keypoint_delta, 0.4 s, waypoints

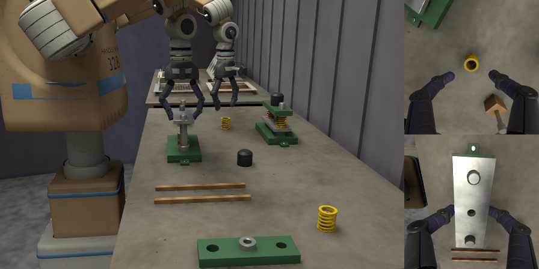R -54 253 997, 1 100 -3, 100 -1 9, 47, tips 0 -32 145, 0 31 146. L 77 274 1225, 0 100 0, -70 0 -72, 56, tips 0 36 146, 0 -36 146. Base. Camera 360, 0 30 95, 100 0 0

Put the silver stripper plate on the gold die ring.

R500508499515500505485500502t500531488i500456480 L500500500497500497503500503t500500500i500500500 B500500500
